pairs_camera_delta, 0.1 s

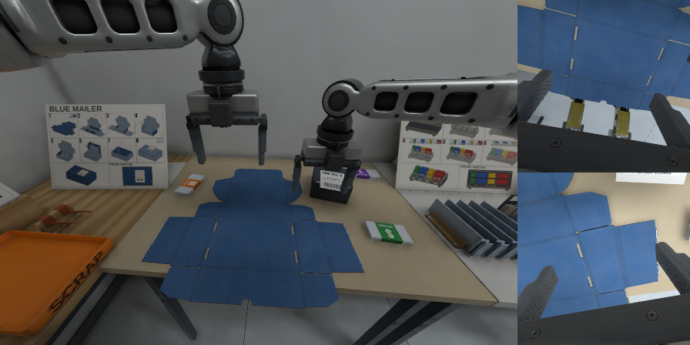R 153 37 432, -1 83 55, 100 3 -3, 110. L -55 -30 346, 1 83 55, 100 2 -4, 110. Base. Camera 402, 0 -83 -55

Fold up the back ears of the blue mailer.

R: position x=-24 y=+18 z=+38 rotation rx=+0.0 ry=-0.6 rz=+0.8 | L: position x=-26 y=+20 z=+37 rotation rx=+0.0 ry=+0.2 rz=-0.5
